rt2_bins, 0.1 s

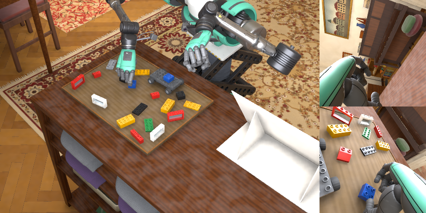R 540 90 858, 1 0 -100, 65 76 0, 23, tips 17 20 106, 17 73 107, 6 44 74, -10 40 66, -21 39 60. L 464 428 1099, 16 65 -74, -92 -16 -35, 24, tips 16 -20 106, 17 -74 107, 6 -44 75, -10 -40 66, -21 -39 60. Base. Camera 1163 1217 1969, -40 -59 -70, -82 57 -1

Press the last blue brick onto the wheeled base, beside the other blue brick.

0 128 128 125 128 128 128 195 128 129 128 128 127 128 128 128 128 128 128 128 128 128 128 128 128 128 128 128 128 192 128 128 128 128 128 128 128 128 128 128 128 128 128 128 128 128 128 128
